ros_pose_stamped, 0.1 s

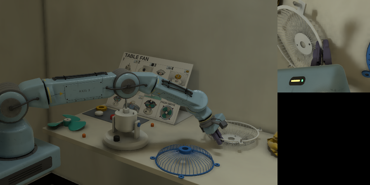R 725 -464 32, 28 -47 -84, -93 6 -35, 6. Camera -748 -1129 735, 77 56 -30, 60 -80 2
pose: {position: {x: 0.7247, y: -0.4636, z: 0.0319}, orientation: {x: 0.623, y: -0.728, z: 0.282, w: 0.047}}
gripper: {position: 0.0060}

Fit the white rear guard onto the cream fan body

pose: {position: {x: 0.7238, y: -0.4630, z: 0.0478}, orientation: {x: 0.616, y: -0.733, z: 0.286, w: 0.048}}
gripper: {position: 0.0000}
